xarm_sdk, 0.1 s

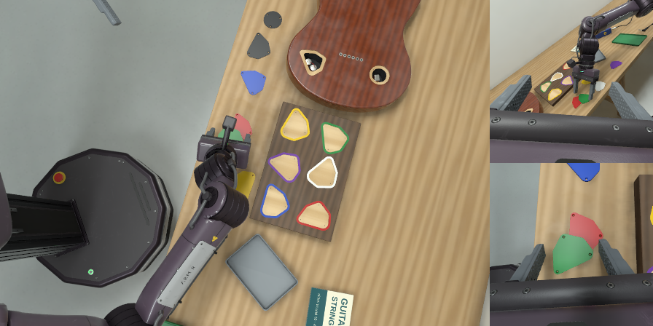R 552 -28 35, 30 47 -83, 85 -53 0, 75. L 478 199 328, 22 -93 -29, -91 -9 -39, 110. Camera 504 -238 993, 6 14 -99, 93 -37 0
right.set_servo_cartesian([551.9, -27.8, 34.6, 179.9, -34.0, 58.1])
right.set_gripper_position(580)
left.set_servo_cartesian([478.4, 199.2, 328.3, -126.1, -60.8, -134.3])
left.set_gripper_position(850)

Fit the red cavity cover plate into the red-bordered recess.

right.set_servo_cartesian([552.4, -27.8, 24.8, 179.9, -34.0, 57.9])
left.set_servo_cartesian([478.3, 199.1, 328.3, -126.1, -60.7, -134.2])
